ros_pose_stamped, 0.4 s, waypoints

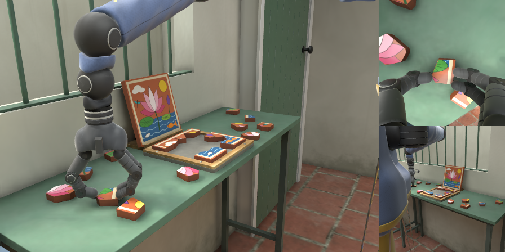R 893 -2 819, 1 0 -100, -100 -6 -1, 41, tips 0 -31 160, 15 32 161, -15 32 161. Base. Camera 753 712 1189, -7 -96 -28, -100 8 -2
pose: {position: {x: 0.8928, y: -0.0018, z: 0.8188}, orientation: {x: -0.727, y: 0.687, z: -0.001, w: 0.003}}
gripper: {position: 0.0407}
thumb: {thumb_x: 0.0000, thumb_y: -0.0312, thumb_z: 0.1597}
index: {index_x: 0.0152, index_y: 0.0320, index_z: 0.1606}
middle: {middle_x: -0.0152, middle_y: 0.0319, middle_z: 0.1607}
base: {forward: 0.0000, left: 0.0000, turn_left: 0.000}

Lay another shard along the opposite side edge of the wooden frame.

pose: {position: {x: 0.8903, y: -0.0047, z: 0.8294}, orientation: {x: -0.716, y: 0.698, z: 0.002, w: 0.004}}
gripper: {position: 0.0260}
thumb: {thumb_x: 0.0000, thumb_y: -0.0209, thumb_z: 0.1554}
index: {index_x: 0.0152, index_y: 0.0247, index_z: 0.1584}
middle: {middle_x: -0.0152, middle_y: 0.0238, middle_z: 0.1576}
base: {forward: 0.0000, left: 0.0001, turn_left: 0.000}
